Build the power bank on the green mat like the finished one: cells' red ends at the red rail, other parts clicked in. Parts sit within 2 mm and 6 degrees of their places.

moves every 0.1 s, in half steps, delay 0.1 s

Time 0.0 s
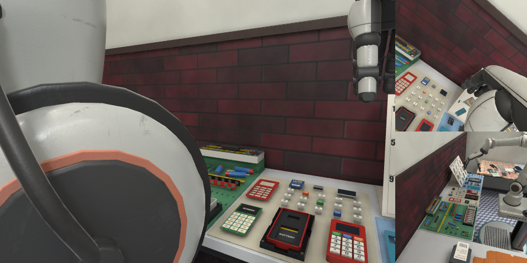C512 R575502356500600501555499584136t521485675i530648677m506649678r482650673l460647646e472425276

hold
Ri499500500m500497500
Ri497500500m500473498r500485502l500497502
Ri494500500m501438479r501441491l502469509
Ri493500499m502425446r502418458l509424494
Rm503449441r503434425l510416453
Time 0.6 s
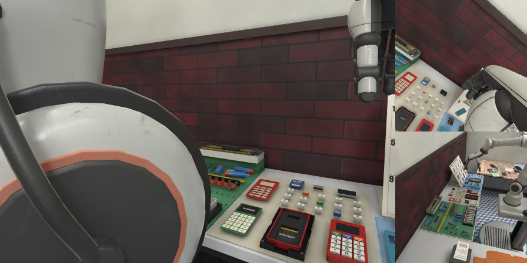C512 R575502356500600500555499584116t521484675i525648677m506596664r483603668l462622654e472425276

Rm502481460r502473443l505453435
Rm501496486r501495474l502490452
R500500500m500499491l500500485
Ri500501500r501500493l501500494
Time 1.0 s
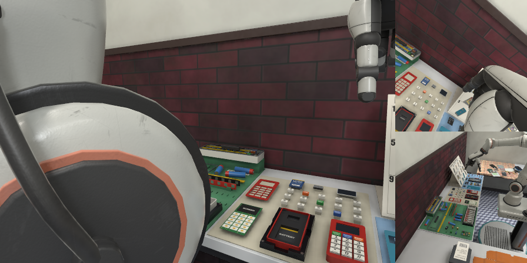C512 R575502356500600501555499584097t521484675i522643678m509562611r485556600l470555589e472425276

R495500504497494501500t500506501i500496500
R491498511494486499500t500511501i500490500r500501496
R480498525488470497500t500513501i500488500
R467500538480452495500t500513500i500489500
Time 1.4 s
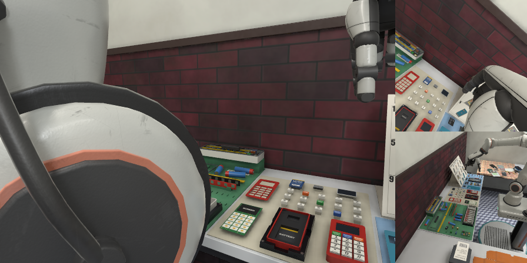C512 R573502358501600497548502588083t522494676i522635678m509562606r486557594l470555585e474424277

R457500547475440494500t500512500i500488500
R456500548476438493500t500512500i500489500
R464500539482448491500t500512500i500489500
R474500526488464493500t500511500i500488493
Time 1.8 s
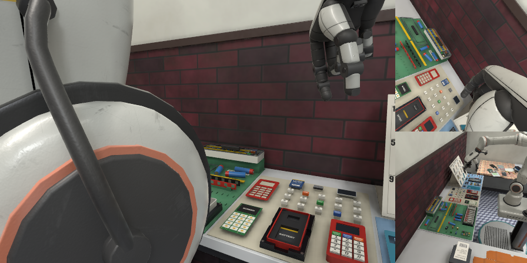C512 R565502367512598482507517598060t522510677i522620678m509562606r486557594l470555585e482423281

R487498510495482497500t500509498i500488487
R496498502t500509493i501489480
Rt500510485i502490486
Rt500507486i502490493
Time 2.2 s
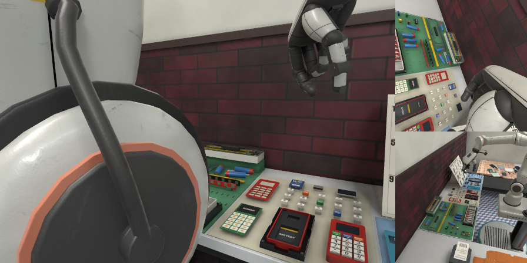C512 R563502370518596480496521598040t522522674i522604663m509562606r486557594l470555585e483423281

Ri501490499
Rt502507492i501495500
Rt502511494i500496500
R499500497t502510496
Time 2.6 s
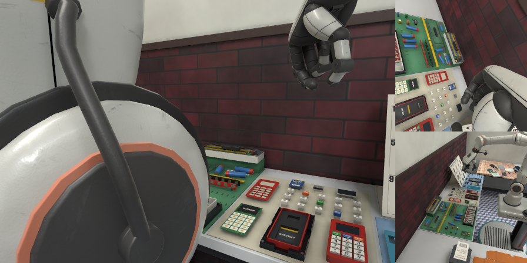C512 R563502370517596480496521598023t523533657i525592657m509561606r486557594l470555585e483423281

Rt501507499
R499498497t500503500
hold
Rt500498500
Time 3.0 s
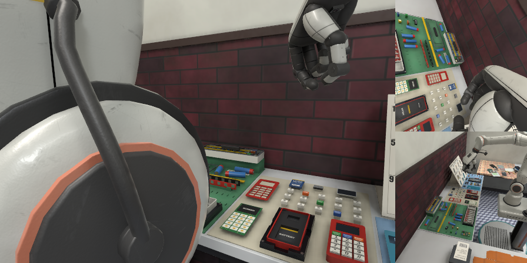C512 R563502369517597480496521598013t524542655i524591657m509561605r486557594l470555585e483423281

Rt500502499i501495498m500500498r500500498l500500498 B499501500
Rt500501499i500498499m500501500r500500499l500500499 B495507500
Rt501505498i501495498m500501498r500500498l500500498 B487518500
Rt500501501i499502501m500500501r500500501l500500501 B477530500
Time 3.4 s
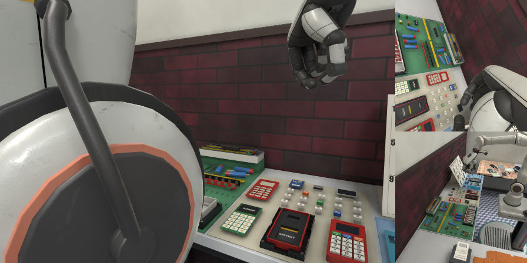C512 R559502369516597480496521598010t524543654i525588656m509562604r486557593l470556583e479423281

Rt500500501 B470539499
Ri500502501m500500502 B466544499
B466545499
B467545500
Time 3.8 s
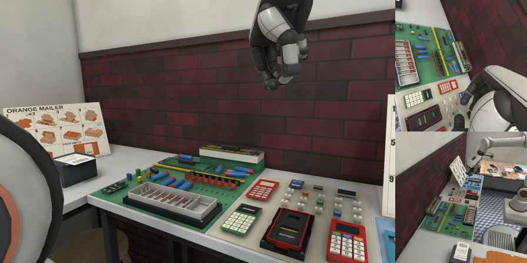C512 R536502367517597480496521598011t524543655i525590657m509562605r486557594l469556584e455423279

B470540500
B476531500
B484520499
B494508500
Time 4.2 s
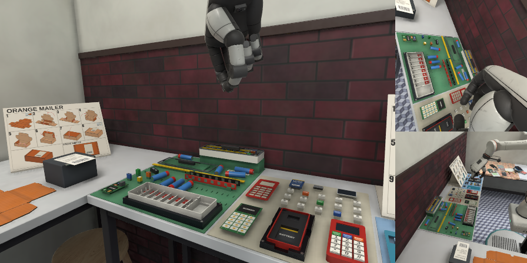C512 R517501366518596480497521598011t524543655i525590657m509562605r486557594l469556584e438423278

hold
hold
hold
hold
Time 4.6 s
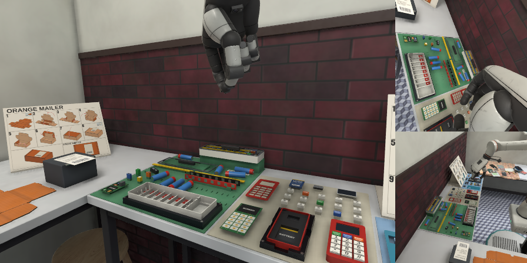C512 R518502366517597480496521598011t524543655i525590657m509562605r486557594l469556584e438423278

hold
hold
R498504515502506501500t500503500i500498500
R495510535505514503500t500506500i500495500
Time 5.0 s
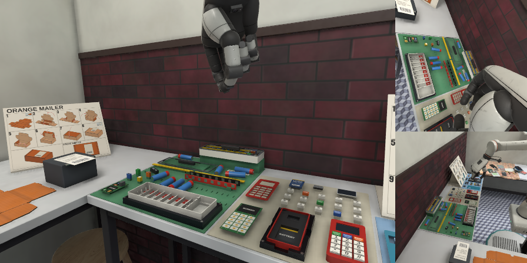C512 R518502367516597480498520598010t524544655i525589657m509562605r486557594l469556584e438423278

R493518564511524505500i500495500
R490524588516534505500i500495500
R488530608517538506500t500502500i500495500
R487532612520540505500t500502500
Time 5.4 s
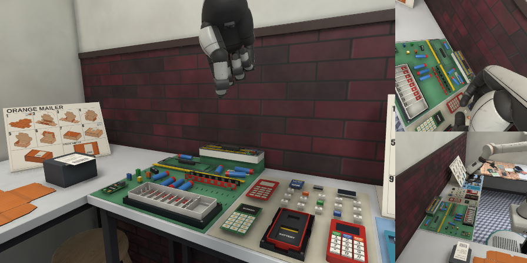C512 R515507385507599485520513597002t524550655i525583657m509562605r486557594l469556584e443424284

R485530608522540502500t500503500
R484528603523538500500t501503499i501495498m500500499r500500499l501500499
R485526597522534499500t500501500i500499500m500501500r500501500l501500500
R487526590520532498500m500500501
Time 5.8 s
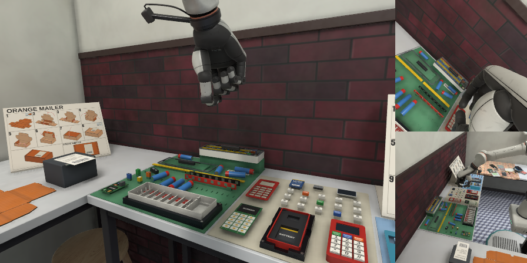C512 R512514409503600497547501588000t525553654i526580656m509562605r486557594l470556584e448425293

R488520577518528497500m500500501
R490512555514520497500
R493506534510512499500
hold
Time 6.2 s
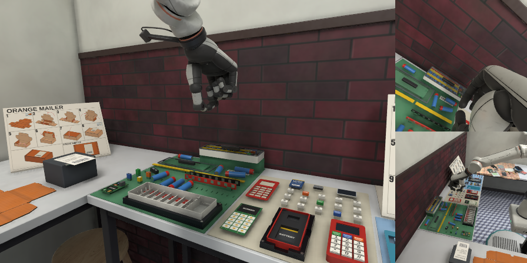C512 R510518422503600505560494579000t524552655i526581657m509562605r486557594l470556584e449426300

hold
hold
R499498497501500498500
hold
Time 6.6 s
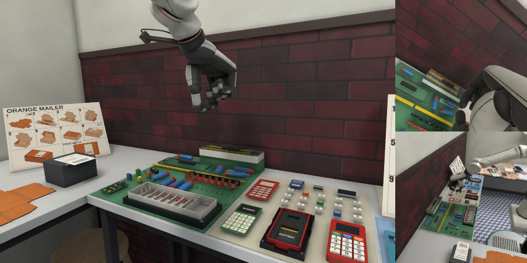C512 R510518423504600506561493579000t524552655i526581657m509562605r486557594l470556584e449426300

hold
R501500498
R501508498e500510500
R501520498e500522500
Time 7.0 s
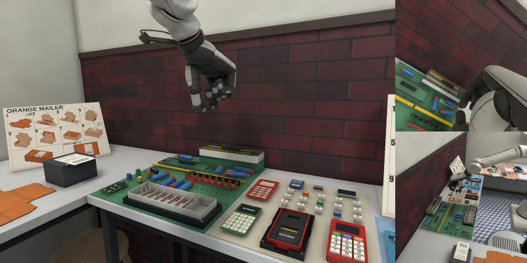C512 R510519423504600506561492579000t524552655i526581657m509562605r486557594l470556584e449427300

R499532497e500534500
R499542497i501500499m499500500e500540500
R499550497e501542503
R499544497i499500500e502540501
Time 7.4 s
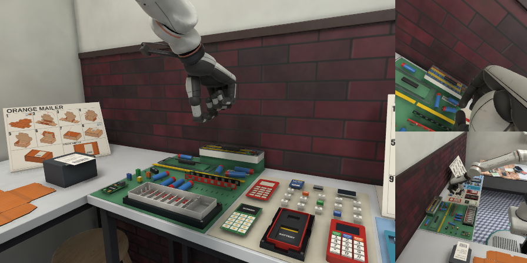C512 R510528423504600506561492579000t524552655i527581656m508562605r486557594l470556584e449435301

R499538497i499500500e500540500
R499536497e500540500
R501540498i501500500e500540500
R501538498e500540500
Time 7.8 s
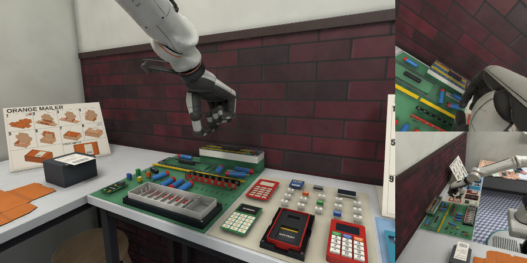C512 R510536423504600506561492579000t524552655i526581656m508561605r486557594l470556584e449442301

R499536497e500542500
R499536497e498542499
R499542497e500542500
R501542498i499500500m501500500e500542500
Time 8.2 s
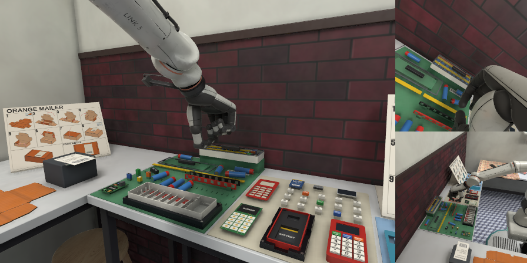C512 R510547423504600506561492579000t524552655i527581657m508562605r486557594l470556584e449453301

R501540498e500542500
R499538497e500542500
R499538497e500540500
R499536497e500540500
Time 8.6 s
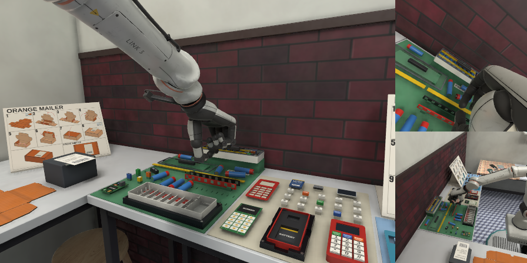C512 R510556423504600506561492579000t524552655i526581657m509561605r486557594l470556584e449462301

R499534497e498540499
R501526498e499540497
R501514498e499528497
hold
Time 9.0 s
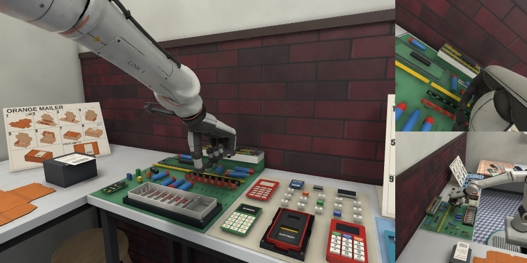C512 R511562423504600506561493579000t524552655i526581657m509561605r486557594l470556584e449470300

hold
hold
R499502497
hold
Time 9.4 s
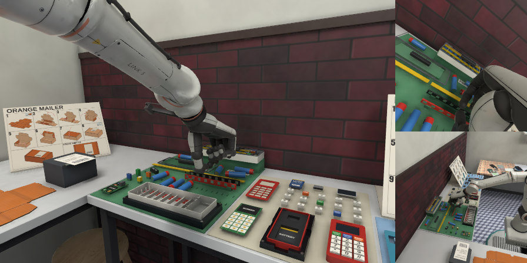C512 R511562423504600506561492579000t524552655i526581657m509561605r486557594l470556584e449470300

R501502498
R503508499
R503518499
R501528498
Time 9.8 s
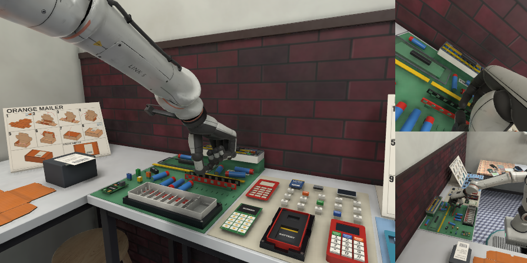C512 R511564423504600506561493579000t524552655i526581657m509561605r486557594l470556584e450470301

R499530497
R499524497
R499514497
R499506497
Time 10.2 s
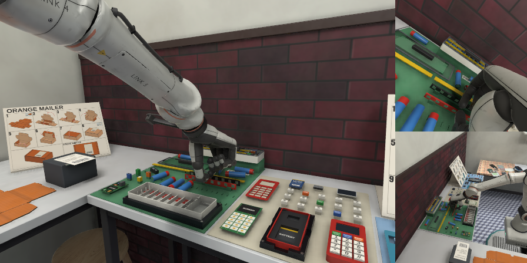C512 R511569423504600506561493579000t524552655i526581657m509561605r486557594l470556584e450471303

hold
hold
Rt500504500i500496500
Rt500505500i500495500
Rt500505500i501495500
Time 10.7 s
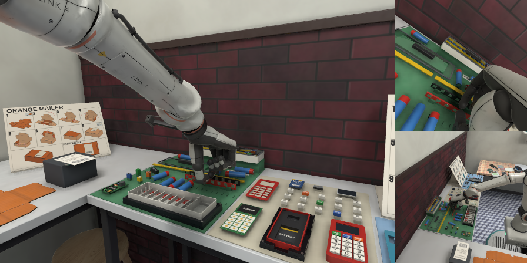C512 R511570423504600506561492579000t524555655i526578657m509561605r486557594l470556584e450471303

Rt500504500i501496500
Rt500500499i500498499
R501500498t500503498i500496498m500500498r500500497l500500498
Rt501506497i501494497m500499495r500500496l500500496
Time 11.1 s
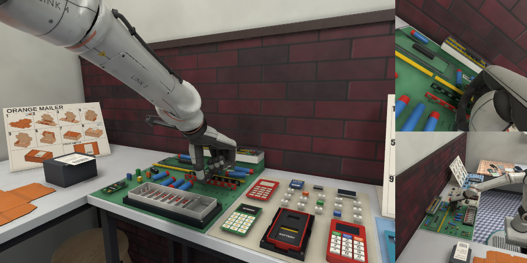C512 R511570423504600506561492579000t524557654i526576657m509561605r486557593l470556584e450471303

Ri501494497r500500496l501501496
Rm500500495r500500496l501501496
R499492497m500500495r500500496l501501497
R498480496m500500495r500501496l500501497
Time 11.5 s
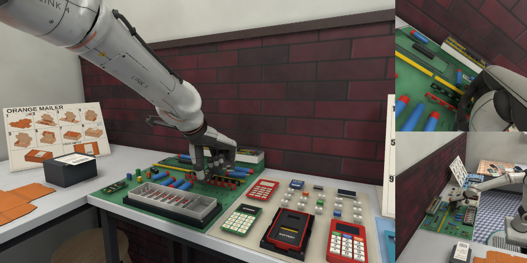C512 R511570423504600506561492579000t524557655i526576657m510561599r486557588l470557579e450471303

R491464492m500500496r500501496l500501497
R473454479m500500496r500501496l500501497
R452456463499502502500m500501496r499501496l500501497
R431474448
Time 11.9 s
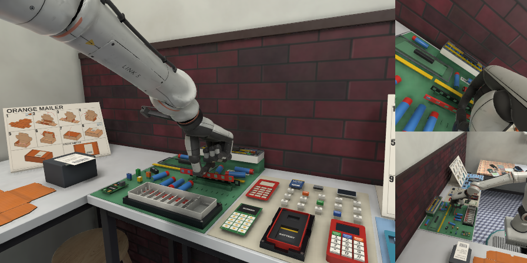C512 R505561418504600507561492579000t524557655i526576657m510561592r486559582l469558574e446469295

R419492441498502499500m500502498r499501497l500501498
R418498438498502499500
R426500445m500502498r500502498
R447508460
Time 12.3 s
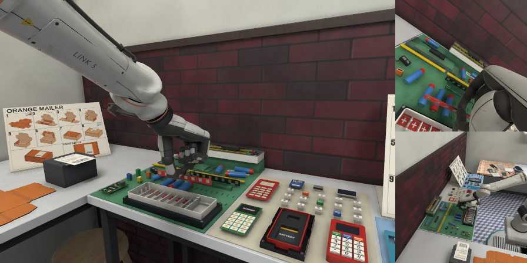C512 R488560406505600507562491578000t524557655i526576657m510564590r486560580l469559572e439467279

R470514477
R487510490498502503500
hold
hold
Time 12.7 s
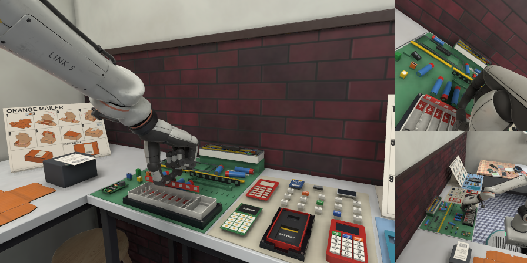C512 R484562403504600506563492577000t524557655i526576657m510564589r486560579l469559572e438467276

hold
R499502497
R499506497499502502500
R499514497
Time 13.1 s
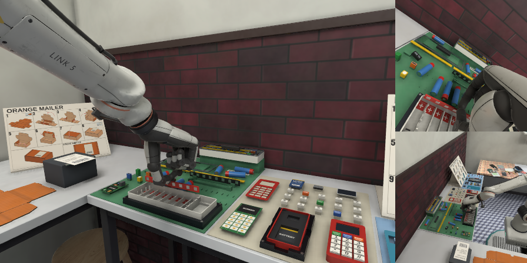C512 R484563403504600506564493577000t524557655i526576657m510564589r486560579l469559572e439467277

R500518500
R501514503
R500504507
R499502506501500498500
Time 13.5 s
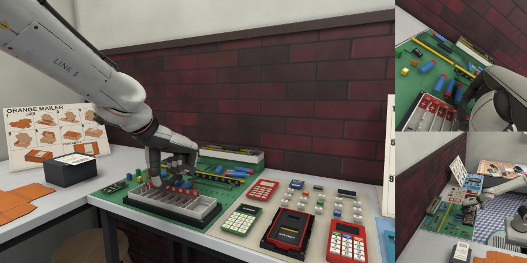C512 R484566404503600505564494577000t524557655i526576657m510564589r486560579l469559572e439467279

R501504503499500497500
R500506500498500496500
R500504500498500496500t501505498i501495498
R500502500t500502499i500498499
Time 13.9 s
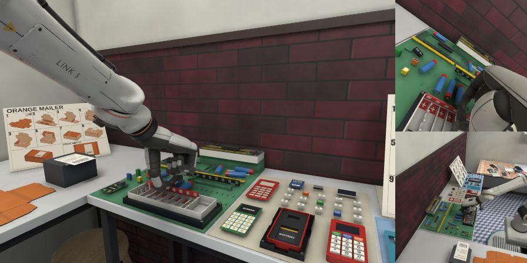C512 R484567404506600504564493577000t524557655i526576657m510564589r486560579l469559572e439467280

Rt500499500i500501500
Rt500498500i500502500
Rt500497500i499504500m500499502r500499501l500499501
Rm500498507r500500505l501497504
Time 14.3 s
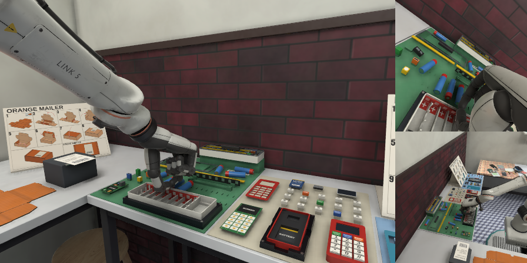C512 R484567405506600504564493577000t524555655i526578657m510564589r486560580l469559573e439467281

Ri500502500m499498510r500498505l501496505
Rm499499505r500498510l501498507
Rm500500503
Rm500500503r500499506l501500503
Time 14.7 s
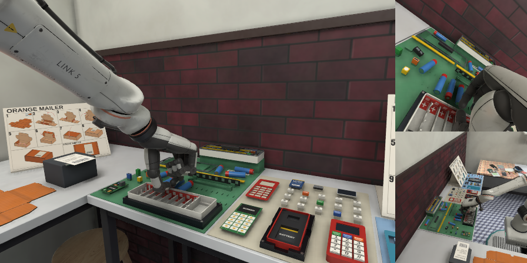C512 R484567405506600504564493577000t524554655i526580657m509562598r486558590l469556580e439467281

Rr500500503l501500502
Rm500500503r500500502l501500503
Rm500500503
Rm500500503r500500501l500500502
Rm500500503
Rm500500503
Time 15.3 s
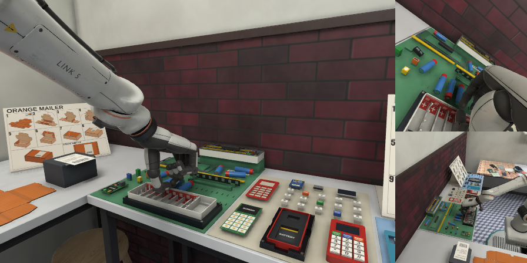C512 R484567405506600504564493577000t524554655i526580657m509561604r486557594l470555584e439467280

hold
hold
R502484497503496499500
R504472498507490497500
R504476498513484494500
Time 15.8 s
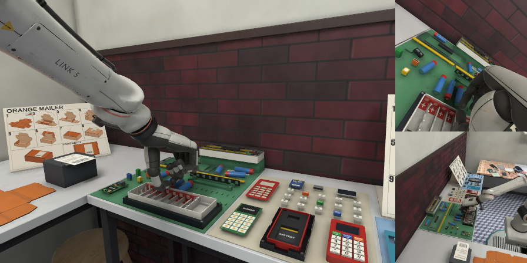C512 R485564405507600506561491579000t524554655i526580657m509561605r486557594l470555585e439467278

R502490497516482493500
R502498497511488497500
hold
hold
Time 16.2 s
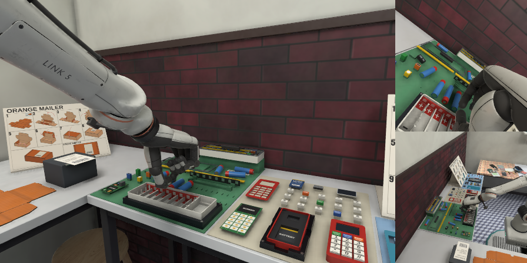C512 R485563405509598515553483583000t524554655i526580657m509561605r486557594l470555585e437467274

hold
R498500499500498500500
R498502499
R498514499
R499524497
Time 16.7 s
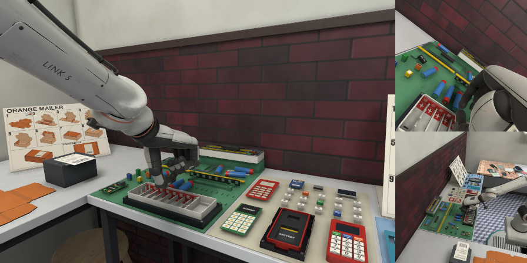C512 R485563405509598515552483583000t524554655i526580657m509561605r486557594l470555585e438467274

R501524498
R502516501
R502508504
R503504502
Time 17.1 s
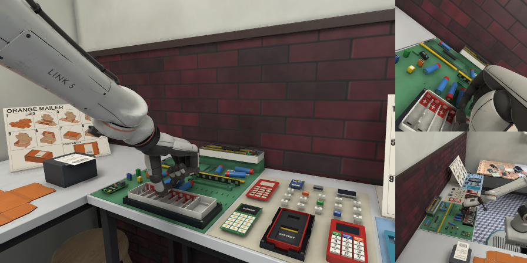C512 R485568405509599515553483583000t524554655i526580657m509561605r486557594l470555585e438467276

R503506502
R502512501
R502520501
R502530501t501499501
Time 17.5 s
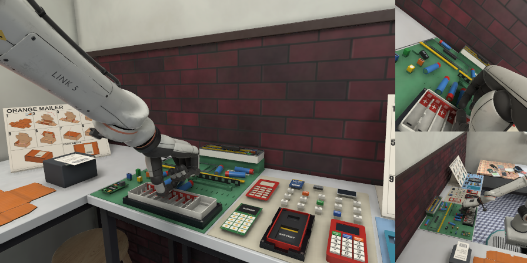C512 R485569406509598515553482583000t523554653i526580657m509561605r486557594l470555585e439467278

R503534502500500500500t502499503
R503534502
R505532503t503498507
Rt503497509
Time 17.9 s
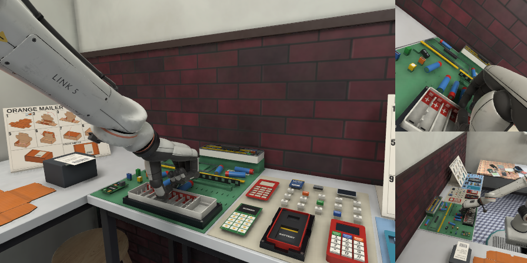C512 R485570406510598516552481583000t523555649i526580657m509561605r486557594l470555585e439467278

Rt504496510
hold
R505528503t504491510i499504499
R505514503t504490511
R503496502t505488512
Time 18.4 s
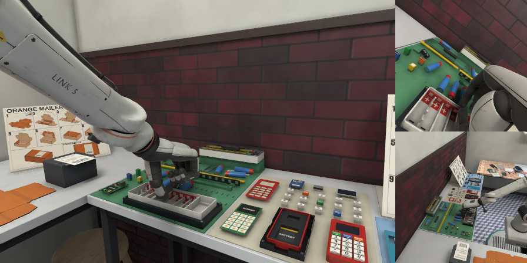C512 R485570406510598516552481583000t523555650i526582657m509561606r486557594l470555585e439467278

R501484498t505488511
R497478493t504489508
R497474493t501494502
R498472496t497504495
